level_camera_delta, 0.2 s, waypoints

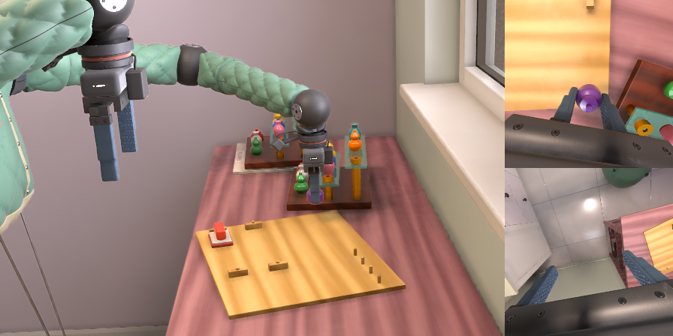R -194 283 944, 0 100 0, 4 0 100, 110. L 103 626 1671, 0 100 0, 6 0 100, 38. Base. Camera 1463, -2 31 95, 100 7 0

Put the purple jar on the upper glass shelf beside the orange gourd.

R499500500500500500500 L505455506500489500497 B500500499
